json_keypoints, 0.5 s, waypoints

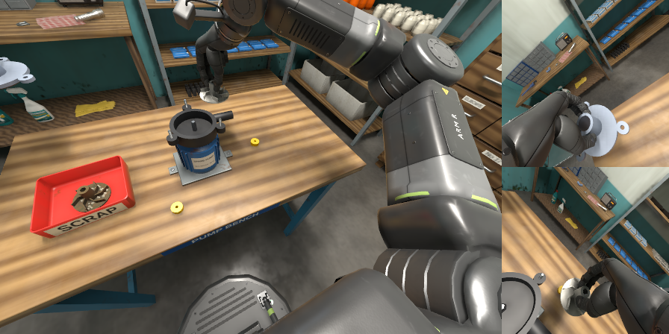R 593 -160 995, 0 0 -100, 97 25 0, 14, tips 16 31 124, 24 59 125, 6 61 125, -10 42 56, -22 42 51. L 685 251 1062, 0 0 -100, -100 0 0, 32, tips 16 -23 124, 24 -70 125, 6 -70 125, -11 -43 56, -22 -41 51. Base. Camera 155 -36 1245, 51 -32 -80, -43 -90 8
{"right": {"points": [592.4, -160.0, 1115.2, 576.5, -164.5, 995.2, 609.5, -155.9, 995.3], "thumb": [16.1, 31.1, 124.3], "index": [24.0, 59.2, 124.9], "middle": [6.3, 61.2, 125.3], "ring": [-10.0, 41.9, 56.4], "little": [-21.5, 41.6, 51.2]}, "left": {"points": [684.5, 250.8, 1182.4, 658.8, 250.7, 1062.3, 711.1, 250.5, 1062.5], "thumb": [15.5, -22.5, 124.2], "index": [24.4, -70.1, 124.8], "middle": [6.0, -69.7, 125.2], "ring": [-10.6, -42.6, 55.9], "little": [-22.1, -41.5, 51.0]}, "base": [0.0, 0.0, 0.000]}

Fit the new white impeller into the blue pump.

{"right": {"points": [510.8, -90.4, 1166.9, 501.7, -94.6, 1046.9, 520.2, -86.1, 1046.9], "thumb": [15.1, 43.1, 120.8], "index": [23.0, 54.5, 123.3], "middle": [6.3, 54.2, 122.8], "ring": [-10.5, 42.4, 56.0], "little": [-21.1, 41.8, 51.0]}, "left": {"points": [684.1, 251.0, 1182.8, 665.7, 251.0, 1062.8, 703.5, 250.9, 1062.9], "thumb": [17.6, -42.6, 119.2], "index": [23.0, -60.0, 122.1], "middle": [5.8, -61.5, 122.1], "ring": [-10.8, -42.8, 55.6], "little": [-21.5, -41.5, 51.7]}, "base": [-0.1, -0.1, 0.000]}
